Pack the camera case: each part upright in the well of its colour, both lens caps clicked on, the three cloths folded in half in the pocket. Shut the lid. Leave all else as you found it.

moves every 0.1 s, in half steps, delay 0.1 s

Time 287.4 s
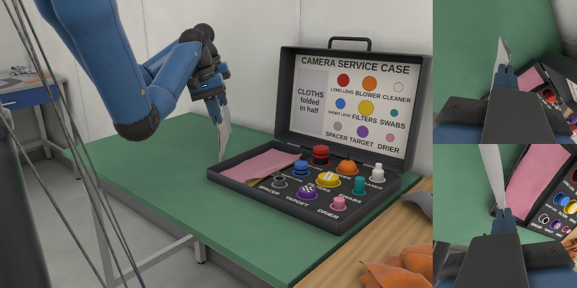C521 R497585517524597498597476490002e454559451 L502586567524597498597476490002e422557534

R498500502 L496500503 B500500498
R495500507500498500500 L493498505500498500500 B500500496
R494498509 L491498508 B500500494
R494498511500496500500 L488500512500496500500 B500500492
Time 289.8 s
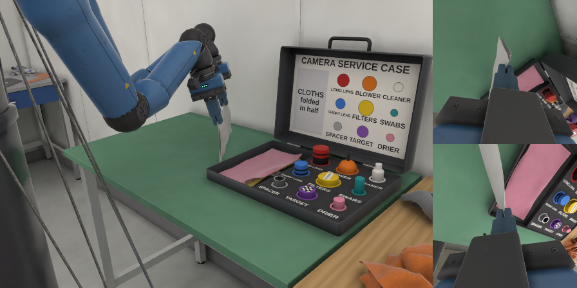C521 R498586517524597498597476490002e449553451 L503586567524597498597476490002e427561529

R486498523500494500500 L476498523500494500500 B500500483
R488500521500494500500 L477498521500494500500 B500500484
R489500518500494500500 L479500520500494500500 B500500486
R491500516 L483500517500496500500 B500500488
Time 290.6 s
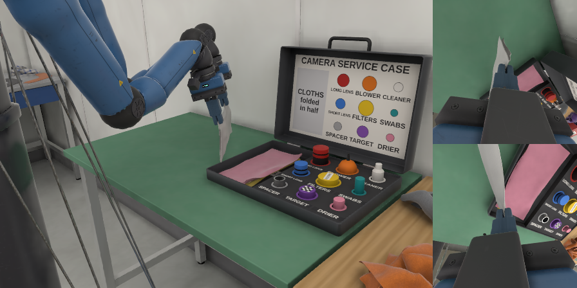C521 R498585516524597498596476489002e447551451 L504586566524597497596476489002e429562527

L496500503
R500500500
hold
hold
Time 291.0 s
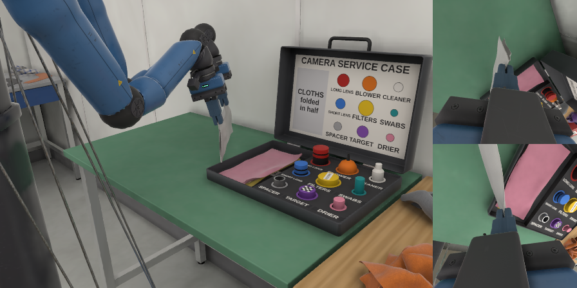C521 R498586516524597498596476489002e447551451 L503586566524597497596476489002e429562527

hold
hold
R498500498500504502500 L506500499500504502500
R494500499500510502500 L513500495500510502500
R492502500499518504500 L523500492501518504500
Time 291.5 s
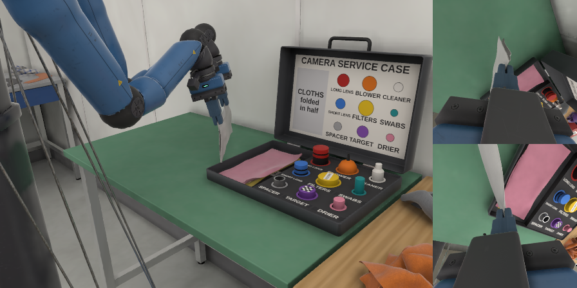C521 R498586516523597497596477486002e447551451 L504586566523597497596477487002e430562528

R490502500499522506500 L529502491501524506500
R488502502501524506500 L531502490501524506500
R488502502503526507500 L530500488501524506500
R488502502503526507500 L528500489503526506500
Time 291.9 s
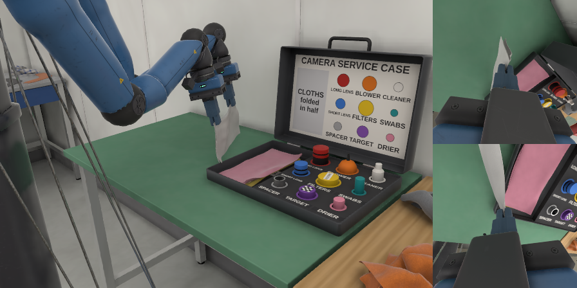C521 R495586517518598494593481470002e448550453 L511586564518598494594481470002e437560531

R490502502503524506500 L528502487503526506500
R492502501503522506500 L528504485503522506500
R494504501503522506500 L527504483503522506500
R496504501503520506500 L525504483503520504500
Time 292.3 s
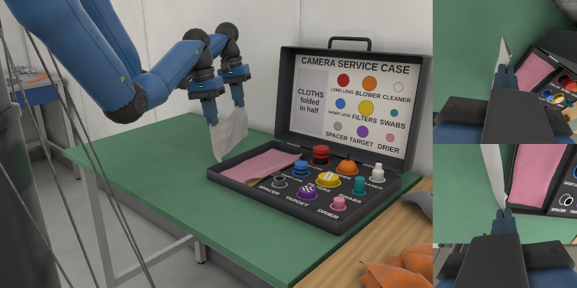C521 R493587517513599493587486453002e449549453 L517587561513599493587486453002e444557531

R498506498503518506500 L525504481503518504500
R501506496503516506500 L525506479503516504500
R503508493503514504500 L523508479503514504500
R504510491503512504500 L521510480503512504500
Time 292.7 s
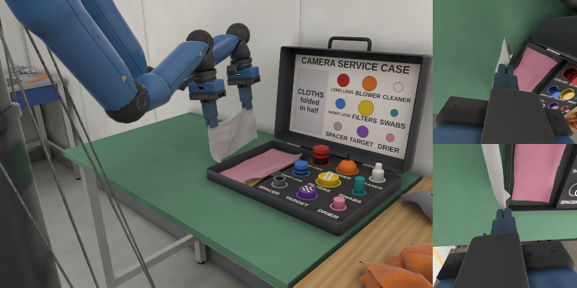C521 R493588516508600494581490442002e450549453 L523588557508599494580490441002e448556531

R506510489503512504500 L520510478503510504500
R508510488503510504500 L520510478505510503500
R508510488505508503500 L520510478505510503500
R510512486505508503500 L522508476503510504500
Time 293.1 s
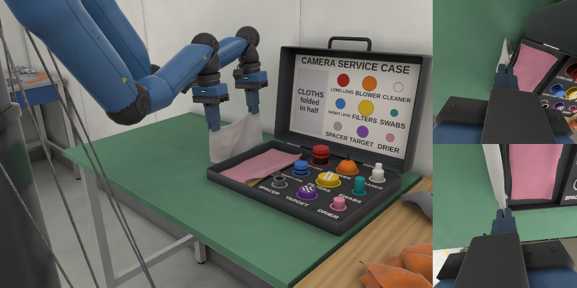C521 R495591514505600496576494435002e450550450 L527591552505600496576494435002e452554529

R510510486503510504500 L520508478503508504500
R512508486503508504500 L520510478503506504500
R512510486503506504500 L520510478503506504500
R513512483503506504500 L520510476502506502500
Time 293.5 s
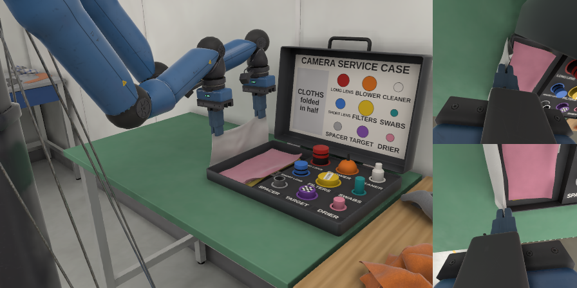C521 R497593511502600498572497430002e451551448 L532593547502600498572497431002e456552528

R515514483502506502500 L520514476502506502500
R515514483502504502500 L520514478502504502500
R515516481 L518514478
R515516481500502500500 L518516478500502500500
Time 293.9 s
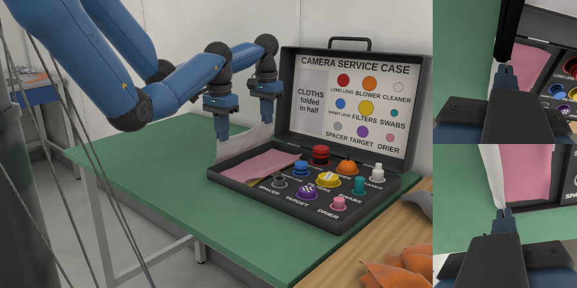C521 R501596507500600500569500428002e452552445 L537596542500600500569500428002e459551526

R517516483500504500500 L518516478500504500500
R517518483 L518516478
R517518481 L518518478
R517518481 L519518480500502498500
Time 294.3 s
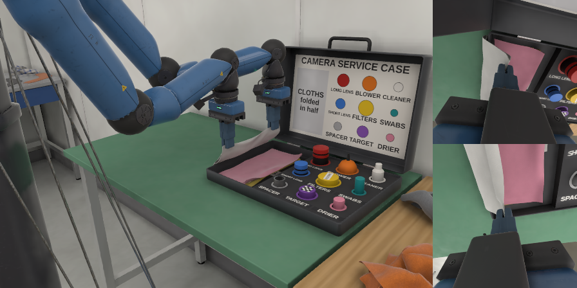C521 R504600503500600500568500427002e453553443 L541600537500600500568500427002e463549524

R517520481500502500500 L519518480
R517520481 L518520478500502500500
R517520481 L518520478
R515520481 L517520481
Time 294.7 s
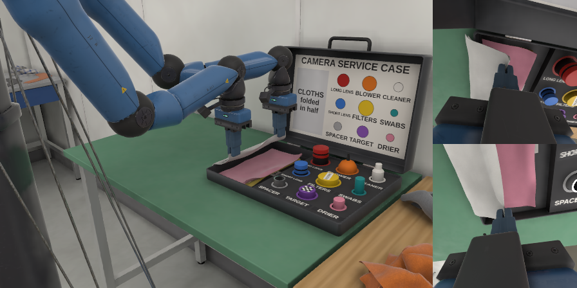C521 R508605499499600500568500426002e454553441 L545605532500600500567500426002e466546523

R517520481500502498500 L517520481
R517520481 L517520481
R517522481 L517520481
R517524481 L515522481
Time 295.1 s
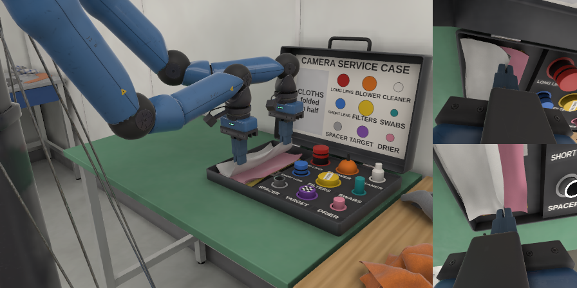C521 R512610495500600500567500426002e455554439 L549610528500600500567500426002e470544521

R515522481 L517522481
R517522483 L517522483
R517522483 L517520483
R514516485 L514516485
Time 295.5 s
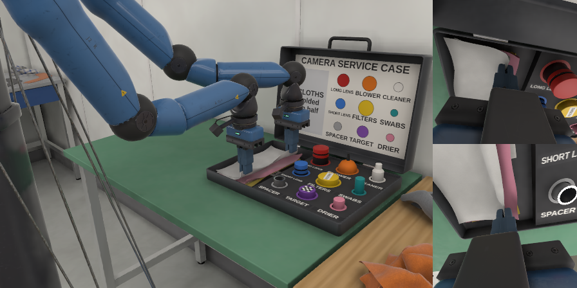C521 R516615491500600500567500426002e456554438 L553615524500600500567500426002e475539520

R508510488 L510512488
hold
R500502498
R500500500
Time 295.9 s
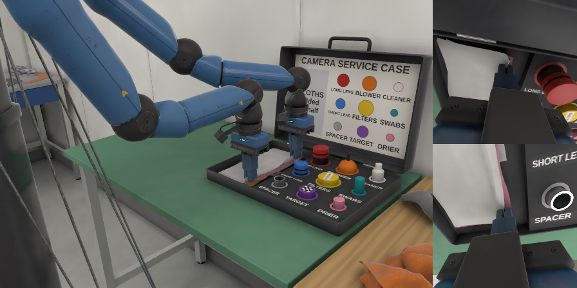C521 R517617489500600500567500426002e456554437 L554617522500600500567500426002e477537519

hold
hold
hold
L502500498
R500500498
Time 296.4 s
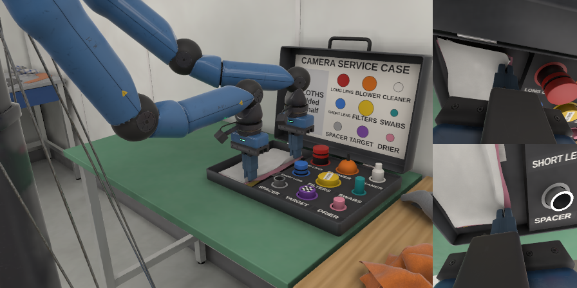C521 R517617489500600500567500426002e457554437 L554617522500600500567500426002e477537519

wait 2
R500498500
L500500500
R500500500500500500512 L500500500500500500512
R500500500
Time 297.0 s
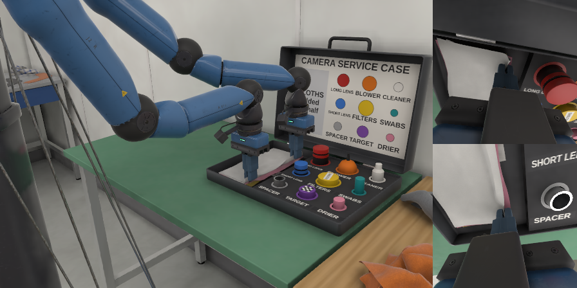C521 R518617488500600500567500426002e457554437 L555617522500600500567500426002e477537519

hold
hold
hold
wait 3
R503498495 L503498495
